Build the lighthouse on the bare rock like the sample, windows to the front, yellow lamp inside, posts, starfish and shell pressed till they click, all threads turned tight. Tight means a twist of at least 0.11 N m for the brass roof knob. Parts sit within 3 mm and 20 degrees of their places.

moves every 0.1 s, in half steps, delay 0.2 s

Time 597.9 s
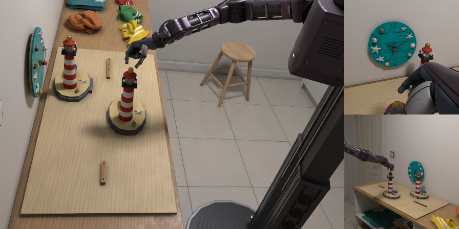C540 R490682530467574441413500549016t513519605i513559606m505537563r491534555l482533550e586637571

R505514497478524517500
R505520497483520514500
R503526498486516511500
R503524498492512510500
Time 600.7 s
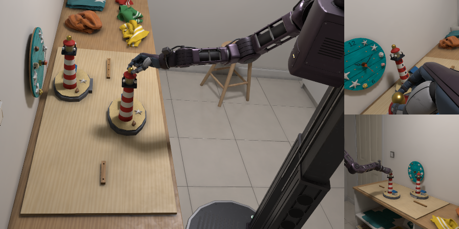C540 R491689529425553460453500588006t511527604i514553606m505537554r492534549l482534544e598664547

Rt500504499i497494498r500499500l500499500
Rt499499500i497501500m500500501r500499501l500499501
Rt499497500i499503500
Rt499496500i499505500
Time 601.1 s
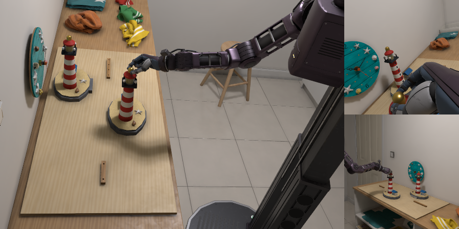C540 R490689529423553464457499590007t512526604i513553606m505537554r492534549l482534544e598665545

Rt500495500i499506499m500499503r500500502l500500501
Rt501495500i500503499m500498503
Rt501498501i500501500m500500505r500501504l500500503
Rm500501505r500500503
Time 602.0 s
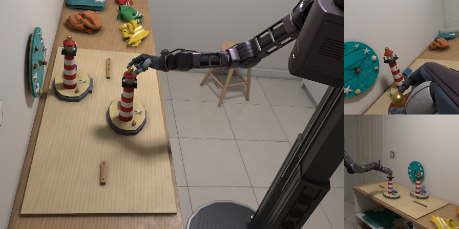C540 R491689529423553464458499591016t512519605i513560606m506536562r492534555l482533549e598665545

Rl500500501
R503500498
Rt500505500i500494500
hold
R502498499t500505500i500494500
Rt500504500i500498500
Rt501503499i501494498
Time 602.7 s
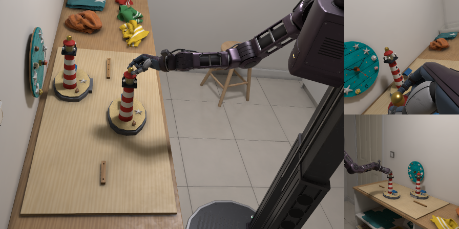C540 R491689529423553465458499591010t513523605i513555606m506536562r492534555l482533550e599665545

Rt501511497i502487496m500500498r500500499l500500499
Rt502518493i504480492m500500497r500500497l500500498
Rt502520493i504479492l501500498
R502498496500508500500t502520493m500500497l501500498
R504498495500522500500r500500498l501500498
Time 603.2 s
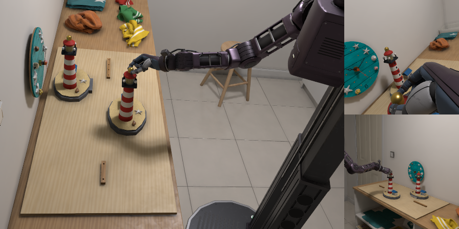C540 R491689529423553464458499591006t513525604i515552605m506536560r492534553l482533548e599665545

R505496492500532500500m500500497r500500498
R505494492500536500500i498481492r500500498l500500498
R505494492501538502500e480490454
R506496494501538502500t503518493m500500498r500500498l500500498e471482462
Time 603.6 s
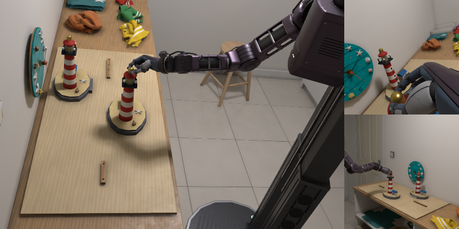C540 R491689529420553474469500595005t514526604i519551605m506536557r492534551l483533546e598665539

R507500496502530499500e473482472
hold
R506500498500506500500t502509498i501490497
Rt500499500i500499500m500500501r500500501l500500501
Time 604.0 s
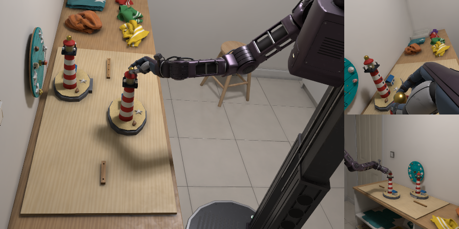C540 R490689529415553495493500600004t512528603i514552605m506536554r492534549l482533544e592662531

Rt500498500i500502500
Rt500496500i500503500
Rt501495500i500505499m500500502r500500501l500500501
Rt501495500i500505499m500500504r500500503l500499502
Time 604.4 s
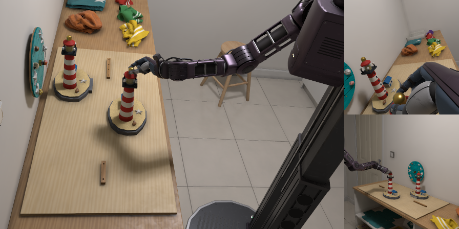C540 R490688529415553496495500600008t511525604i513554606m506536555r492534549l482533545e592662531

Ri500503500m500500505r500500503
Rt500499500i499501500m500500505r500500503l501499502
Rr500501503
Rr500500502l500500501
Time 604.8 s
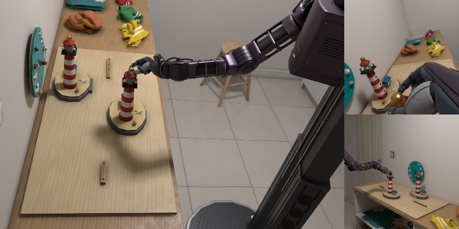C540 R491689529415553496495500600016t512520604i513559605m506536560r492533552l482532547e592663531

Rl500500501
Rr499500501
Rl500500501
hold
Rl500501501
hold
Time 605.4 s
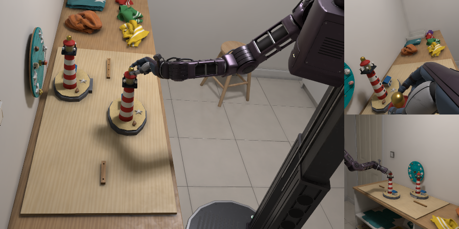C540 R491689529415553496495500600015t512520604i513559605m506536562r491534555l482532549e592663531

R500500500
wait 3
R506488498
R511476498e504502517
R519462500
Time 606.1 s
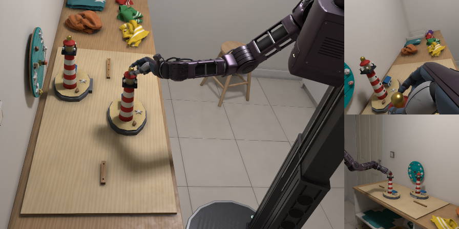C540 R491689529415553496495500600015t512520604i513559605m506536562r491534555l482533550e592663531

R527448501
R547440503
R566434503e550532508
R580434506e566540484
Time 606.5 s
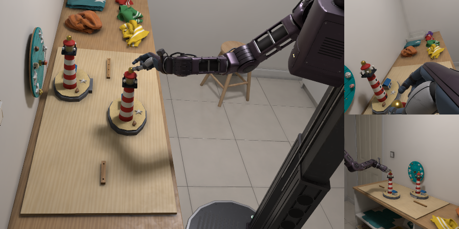C540 R494682530415553496495500600015t512520604i513559605m506536562r491534555l482533550e594664534

R584432508e569540460
R578438509e559530459
R566446507e547522462
R547462506e533514467
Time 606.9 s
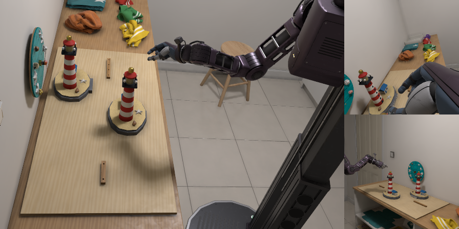C540 R510668531415553495494500600015t512520604i513559605m506536562r491534555l482533550e608672531

R528476503e520508473
R513488501e511502484
hold
hold
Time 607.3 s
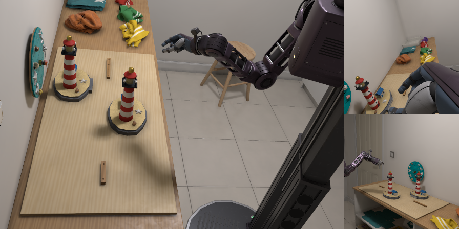C540 R519661532415553495494500600015t512520604i513559605m506536562r491534555l482533550e613674526

R501500497
hold
Rt500499501i500502501m500500501
Rt500493502i501509502m499501509r500499504l500500501
Rt500482502i500519501m498512530r500500520l501497511
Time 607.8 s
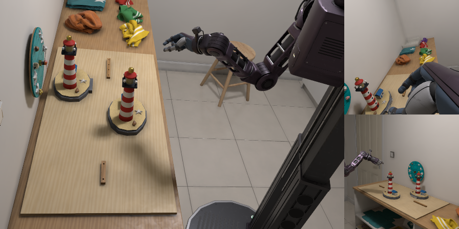C540 R519661532415553496495500600015t512520604i513559605m506536562r491534555l482533550e614674525

Rt500475499i503524499m497531539r498520541l499508532
Rt501478497i503519497m498549531r498549541l496535539
Ri504511498m500537514r499550525l493555523
Ri503504499m501523502r500532506l495546503
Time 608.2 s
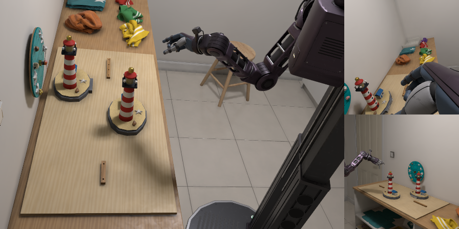C540 R519661532415553496495500600067t512496605i515585605m503565603r490552597l481541583e614674525

Rm501510499r500515498l499520496
Rt500499500r500508498l500507496
Rm500503500
hold
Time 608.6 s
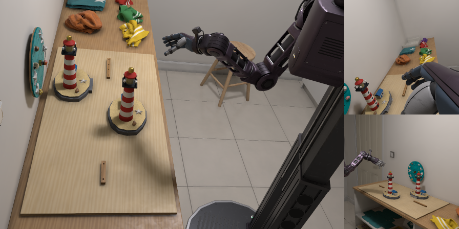C540 R519661532415553496495500600081t513490603i518589604m504589605r489587602l477584588e614674525

Rr500501500
hold
hold
hold
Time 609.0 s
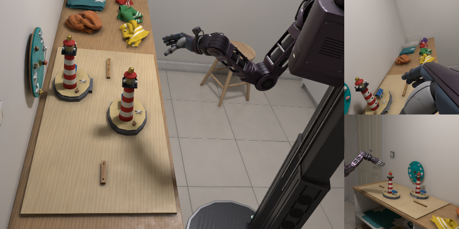C540 R519661532415553496495500600081t513490603i518589604m504590605r490590602l477585587e614674525

hold
hold
hold
hold
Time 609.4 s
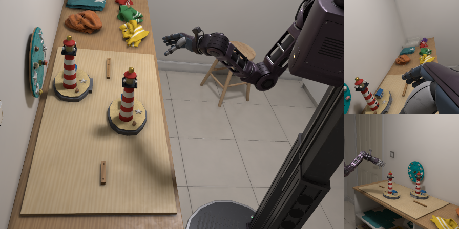C540 R519661532415553496495500600081t513490603i518589604m504590605r490590602l477585587e614674525

done
